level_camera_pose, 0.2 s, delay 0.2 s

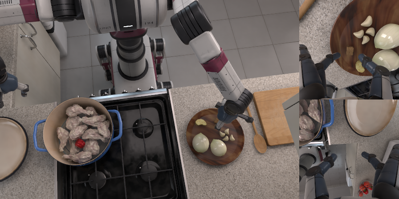R -509 872 335, -20 98 -5, -95 -21 -22, 64, tips 0 -42 145, 23 103 129, 0 40 147, -23 103 129. L 307 1047 294, -1 100 0, -50 0 -87, 46, tips 0 34 145, 23 -101 130, 0 -30 146, -23 -99 132. Camera 1100, 0 94 34, 100 0 0
R373718334480598495405479478064t500500500i500500500m500500500r500500500 L577762324499600500450500413046t500500500i500500500m500500500r500500500

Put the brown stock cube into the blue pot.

R373718334480598495405479478065i500499500r500499500 L577768323500600500451500413036t500494500i500500499m500508499r500497498
